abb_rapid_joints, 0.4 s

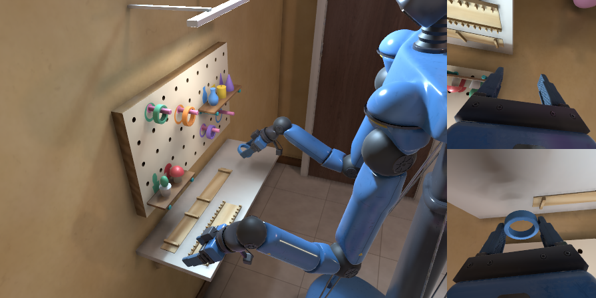R joints 4 5 112 2 -72 -8, 605 -248 106, 71 -2 -70, -4 100 -7, 68. L joints 35 3 127 26 -86 -26, 516 398 179, 77 0 -64, 0 100 0, 73. Torso joints 643. Base. Camera 143 951 949, 36 -76 -54, -91 -41 -5
T_ROB_R: MoveAbsJ [4.3,4.9,112.5,2.0,-71.8,-8.4], vmax, fine, tool0;
T_ROB_R: g_MoveTo 67.5;
T_ROB_L: MoveAbsJ [34.6,2.7,127.1,26.0,-85.7,-26.3], vmax, fine, tool0;
T_ROB_L: g_MoveTo 73.1;
Set_torso [643.5];
Set_base [0.0,0.0,0.0];

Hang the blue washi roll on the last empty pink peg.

T_ROB_R: MoveAbsJ [7.2,-0.6,115.0,7.0,-51.9,-15.4], vmax, fine, tool0;
T_ROB_R: g_MoveTo 66.0;
